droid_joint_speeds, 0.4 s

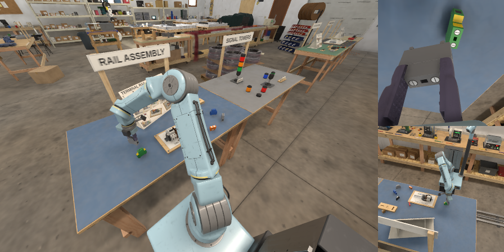R joints 24 39 48 100 -52 66 -104, 565 73 995, 0 0 -100, -84 -54 0, 35. Torso joints 527. Base. Camera 5 133 1521, 58 -46 -67, -62 -78 0

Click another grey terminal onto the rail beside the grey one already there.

[0.54, -0.19, -0.06, 0.10, 0.19, 0.00, -0.18, 1.00, 0.000, 0.000, 0.000, 0.000]
